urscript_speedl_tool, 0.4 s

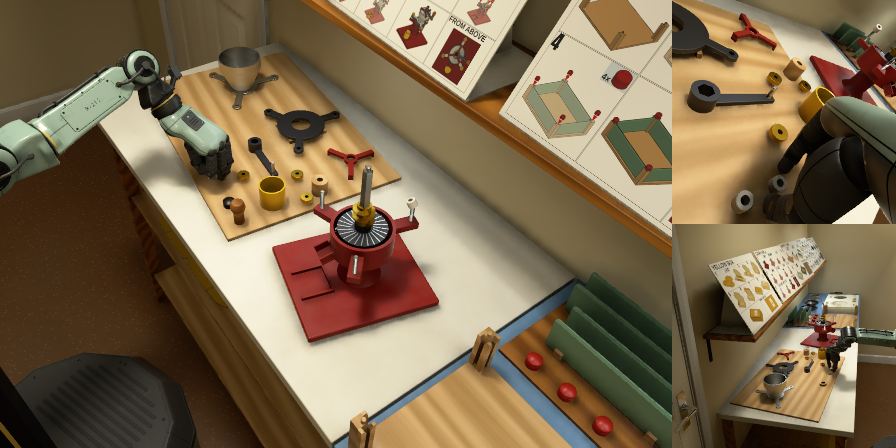R -246 855 996, 0 100 0, 92 0 -38, 14, tips 19 33 148, 20 80 150, 8 52 89, -13 48 80. Base. Camera 885, 2 71 70, 100 -3 0

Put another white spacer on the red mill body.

speedl(in_tool([0.000, 0.000, 0.000, 0.00, 0.00, 0.00]), a=5)
rq_move(235)
set_thumb([0.000, 0.006, 0.000])
set_index([0.004, -0.014, 0.002])
set_middle([0.000, 0.000, 0.000])
set_ring([0.000, 0.000, 0.000])
set_base([0.000, 0.000, 0.000])
